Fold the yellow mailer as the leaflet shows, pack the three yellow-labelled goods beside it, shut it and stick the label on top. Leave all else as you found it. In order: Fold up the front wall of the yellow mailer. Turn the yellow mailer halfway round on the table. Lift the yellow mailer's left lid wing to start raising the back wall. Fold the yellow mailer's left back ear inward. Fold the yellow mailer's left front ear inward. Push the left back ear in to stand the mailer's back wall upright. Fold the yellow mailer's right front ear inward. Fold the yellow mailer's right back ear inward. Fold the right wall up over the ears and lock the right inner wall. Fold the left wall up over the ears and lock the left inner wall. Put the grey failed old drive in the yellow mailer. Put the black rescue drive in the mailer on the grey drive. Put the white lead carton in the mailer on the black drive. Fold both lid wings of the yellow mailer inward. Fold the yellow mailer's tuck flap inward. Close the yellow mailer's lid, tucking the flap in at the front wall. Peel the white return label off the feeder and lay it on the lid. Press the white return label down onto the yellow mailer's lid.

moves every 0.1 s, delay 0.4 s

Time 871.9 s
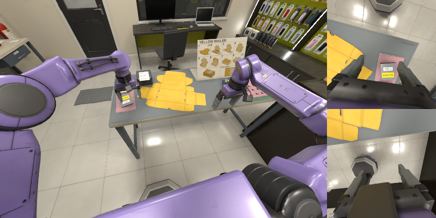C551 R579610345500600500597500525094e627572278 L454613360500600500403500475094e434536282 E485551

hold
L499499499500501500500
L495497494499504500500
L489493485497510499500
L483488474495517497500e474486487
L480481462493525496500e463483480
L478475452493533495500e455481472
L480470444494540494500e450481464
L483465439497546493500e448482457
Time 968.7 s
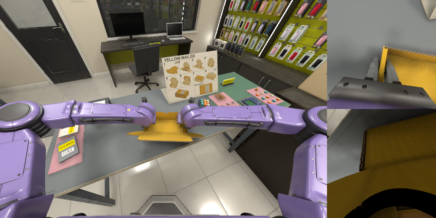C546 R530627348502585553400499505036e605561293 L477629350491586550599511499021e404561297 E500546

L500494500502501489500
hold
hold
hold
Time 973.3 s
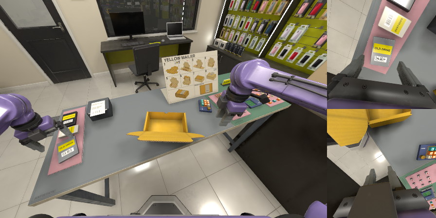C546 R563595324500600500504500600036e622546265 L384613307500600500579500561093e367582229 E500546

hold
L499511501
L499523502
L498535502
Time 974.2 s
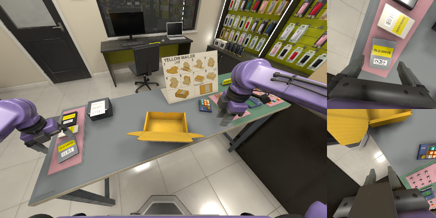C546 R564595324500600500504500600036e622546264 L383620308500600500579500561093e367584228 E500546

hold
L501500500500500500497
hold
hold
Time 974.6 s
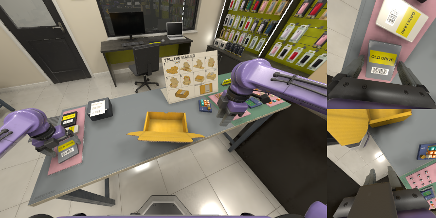C546 R564595324500600500504500600036e622546264 L383630308500600499579500561093e368586226 E500546

L500500500500500500497
hold
L500499500500500500497
hold
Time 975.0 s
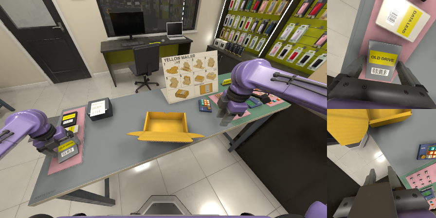C546 R564595324500600500504500600036e622546264 L383631308500600500579500561090e368586226 E500546

L500500500500500500497
L500500500
L500500500500500500497
hold
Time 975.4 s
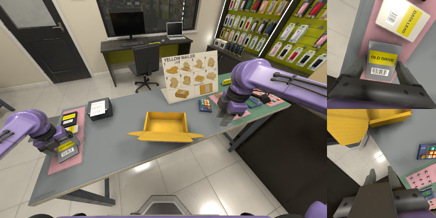C546 R564595324500600500504500600036e622546264 L383631308500600500579500561084e368586226 E500546

L500500500500500500497
hold
hold
hold
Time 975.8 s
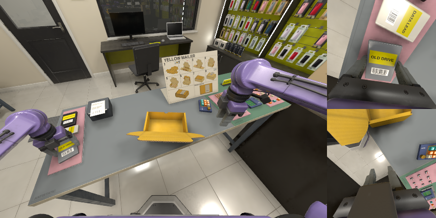C546 R564595324500600500504500600036e622546264 L383631308500600500579500561080e368586226 E500546

hold
L500483500
L503467501
L518452505
L536451509500499500500
L555460514500494500500
L566472517500487500500
R500500500 L572484518500482500500
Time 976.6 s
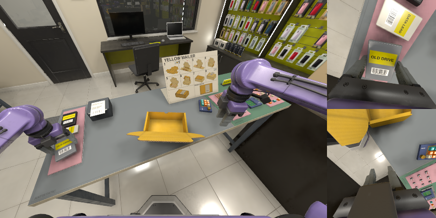C546 R564595324500600500504500600036e623546264 L384624308500600500579500561079e368585227 E500546

L574489519500480500500
L575493518500479500500e515467555
L575494519500479499500
L576496519500479499500
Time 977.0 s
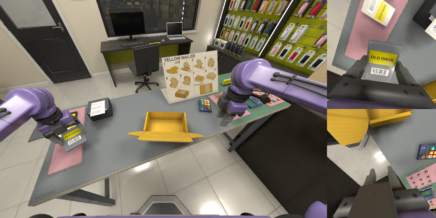C546 R564595324500600500504500600036e622546264 L403610313500600500573500569079e367576238 E500546

L575496519500479499500
L575496519500479499500e542469554
L575496519501479499500e548473551
L576497519501479499500e553475547
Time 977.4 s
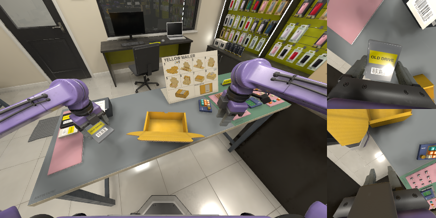C546 R564595324500600500504500600036e622546264 L430607320499600499553501585079e371563258 E500546

L576497519501480499500e559477543
L576497520501481499500e563480538
L575498519501483499500e566486533
L574502519501489499500e568492528
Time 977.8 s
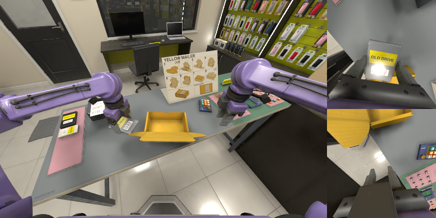C546 R564595324500600500504500600036e622546264 L457606327499600499529501596080e386551278 E500546

L570509517e565501524
L554530513e551515522
L534551508e531526519
L515560504e514528514
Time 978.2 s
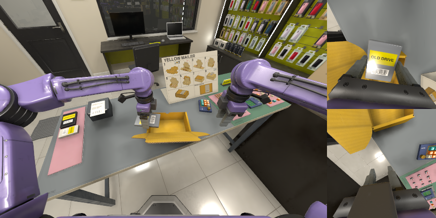C546 R564595324500600500504500600036e622546264 L485605334499600499506501600079e408544292 E500546

L504553503e505525510
L499539502e501520507
L499526501501500500511
L500514500
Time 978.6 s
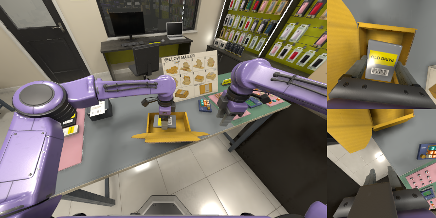C546 R563595324500600500504500600036e622546264 L503617337499600499504501600079e428548301 E500546

hold
hold
hold
hold
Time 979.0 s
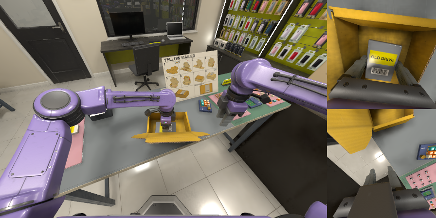C546 R564595324500600500504500600036e622546264 L504631338500600500504500600091e430555304 E500546

L499480500
L498460501
L492438502e491472489
L481432502e483472486
L458444505e466479483
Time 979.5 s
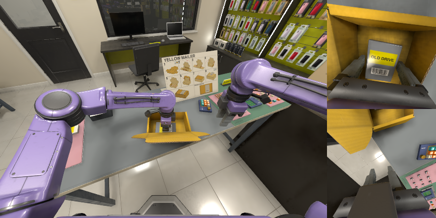C546 R564595324500600500504500600036e622546264 L504631338500600500504500600090e430556304 E500546

L436463508500501500500e451489480
L421478509500507500500e441500478
L416482509500514501503e441506475
L416482508500520501500e445510473
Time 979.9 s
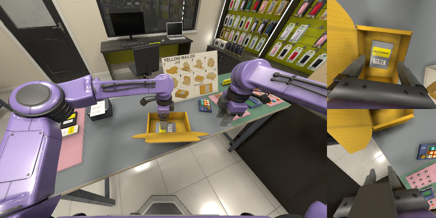C546 R563595324500600500504500600036e622546265 L499610339500600500504500600090e426547300 E500546

L417482508501523502500e450513472
L418482508501524502500e454515471
L417485508501524502500e460516471
L415490508500524502500e464519471
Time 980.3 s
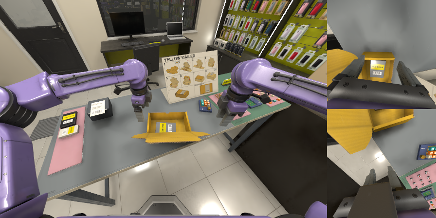C546 R564595324500600500504500600036e623546264 L472601342501600501515499599093e408545292 E500546

L415495508501524502500e468520471
L415502508501524502500e472523474
L415508508501524502500
L415515508501524503500
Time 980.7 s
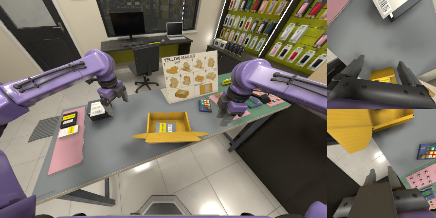C546 R564595324500600500504500600036e622546264 L443595345500600502543498590093e390550282 E500546

L416520507501524503500
L418525507501524503500
L418527507501523503500
L419529507501519503500
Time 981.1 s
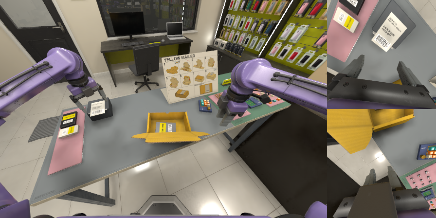C546 R564595324500600500504500600036e622546264 L412595347500600504568497573093e379558272 E500546

L421530507500514502500e498514499
L432527506500508501500e501512504
L446521504e502510506
L468512502
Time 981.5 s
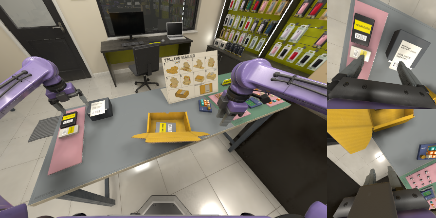C546 R564595324500600500504500600036e622546264 L383603350498600506586499550093e374565266 E500546

L486506501
L497502500
hold
L499500500500500501500
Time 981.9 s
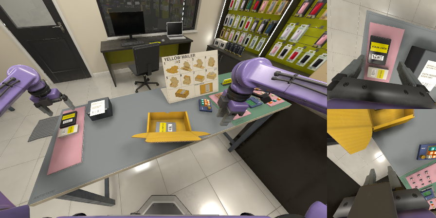C546 R564594324500600500504500600036e622546264 L360612352499600506591499541093e375568266 E500546

L499502500
L499512502
L500523503
L500533503
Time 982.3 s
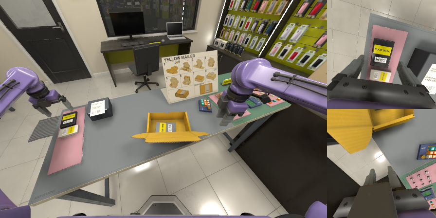C546 R564595324500600500504500600036e622546264 L358613352498600506591500542093e374569267 E500546

L500537502
L499535500
L500527500
L500516500
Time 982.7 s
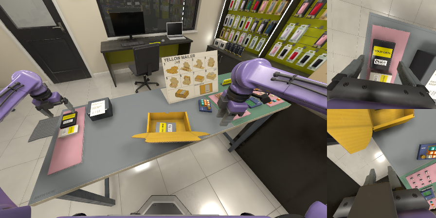C546 R564595324500600500504500600036e622546265 L358618353497600506591500541093e374570267 E500546

hold
hold
L500499500500500500497
hold
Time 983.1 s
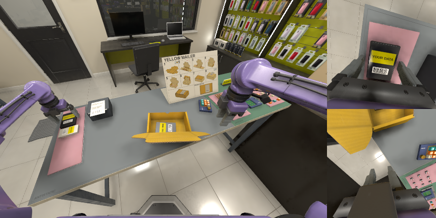C546 R564595324500600500504500600036e622546264 L358630353497600506591500541093e374573267 E500546

hold
L500500500500500500497
hold
L500500499500500500497
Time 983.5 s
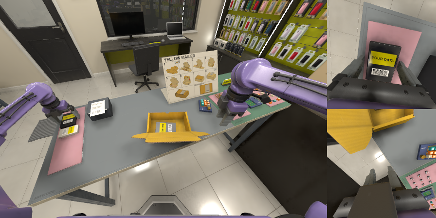C546 R564595324500600500504500600036e622546264 L358631353497600506591500541090e374574267 E500546

hold
L500500500500500500497
hold
L500500500500500500497
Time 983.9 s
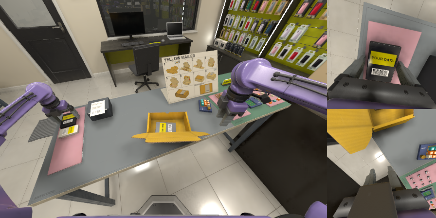C546 R564595324500600500504500600036e622546264 L358631353497600506591500541084e374574267 E500546

hold
L500499500500500500497
L500499500
L500499500500500500497
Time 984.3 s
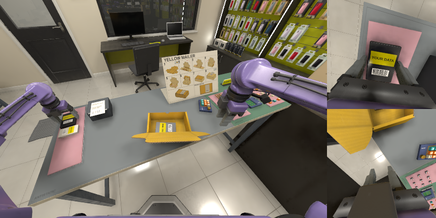C546 R564595324500600500504500600036e622546264 L358631353497600506591500541078e374574267 E500546

hold
hold
hold
hold
L501483500
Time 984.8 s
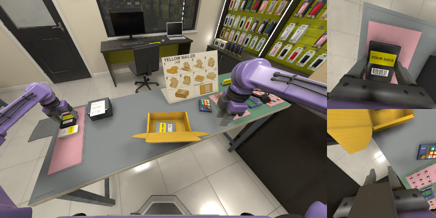C546 R564595324500600500504500600036e622546264 L358631353497600506591500541076e374574267 E500546

L503466500
L514447499
L528440496500499500500e500486497
L546444495500495500500e500487497
L559454493500490500500e500488498
L569464493500484500500e502486501
L572469492499479499500e505485506
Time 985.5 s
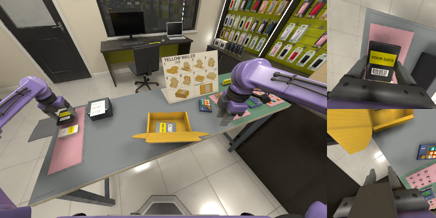C546 R564595324500600500504500600036e623546264 L359621353497600506591500542076e375571267 E500546

L574474492499477499500
L575477492499476499500
L577482492499476499500
L578486491499476499500
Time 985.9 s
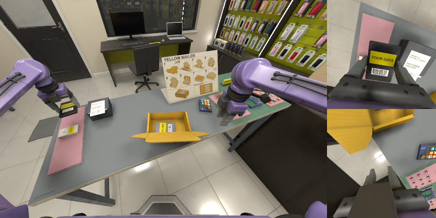C546 R564595324500600500504500600036e622546264 L378603351496600506586500551076e374566266 E500546

L578491491499476500500e521478522
L579495491500476500500e525479524
L579501492500476500500e528480525
L578506492500476499500e533479526
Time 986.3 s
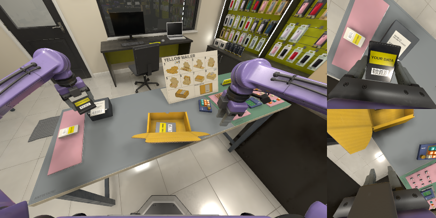C546 R564595324500600500504500600036e622546264 L405594348495600505568500574076e378559270 E500546

L577511492500476500500e537480527
L577515492500476500500e541482527
L577517491500477500500e546485527
L577519491500478500500e550487526
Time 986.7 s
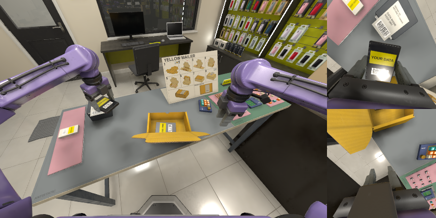C546 R564595324500600500504500600036e622546264 L433592346494600503543500590076e386551278 E500546

L577518491500482499500e553491524
L577517491500488499500e556494522
L577515491500494499500e559498519
L575516491e559503517
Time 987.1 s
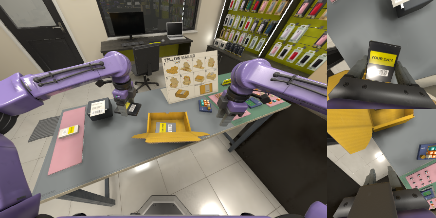C546 R564595324500600500504500600036e622546264 L461597343493600501514500599076e401544288 E500546

L562530492e550512516
L546546493501500499500e536521515
L524554496e520525513
L510550499e509524510
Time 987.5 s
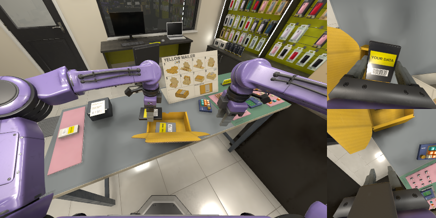C546 R564595324500600500504500600036e622546264 L488603340492600499497500600076e421541296 E500546

L502538500e502519507
L500527500500500499511
L500514500
hold
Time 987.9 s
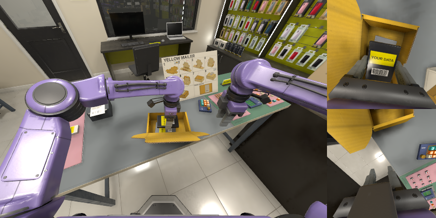C546 R563595324500600500504500600036e622546264 L506617337492600500496500600076e436548302 E500546

hold
hold
hold
L500480499
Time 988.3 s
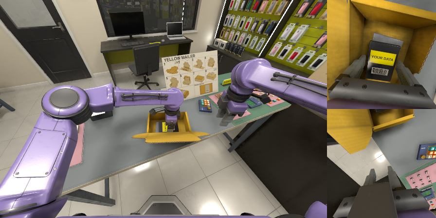C546 R564595324500600500504500600036e622546264 L507628338493600500496500600087e437553304 E500546

L498460499
L486441500e486472488
L470439499e472472485
L446451499e452478482
L428468499500499500507e439485478
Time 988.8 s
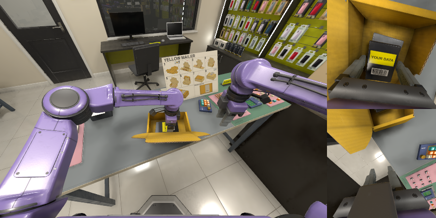C546 R564595324500600500504500600036e622546264 L507627337493600500496500600087e437552303 E500546

L417479497500496500500e431494474
L415481496500494499500e432498468
L415480496500492499500e436502463
L416480495500491499500e442506460
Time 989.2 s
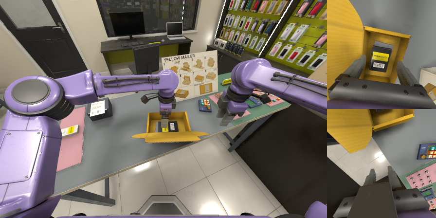C546 R563595324500600500504500600036e622546265 L500609337493600500496499600087e427542298 E500546

L416483495499491499500e446511459
L415487495499491499500e451516458
L413495496499491499500e456522459
L413503496500491500500e461527459
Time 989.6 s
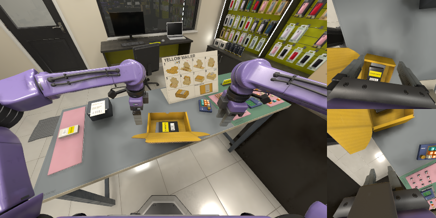C546 R564595324500600500504500600036e622547264 L472600336495600501491499600094e403541287 E500546

L414511496500491500500e466530461
R500500500 L415517496500491500500e471533463
L416523496500491499500
L417528496500491499500
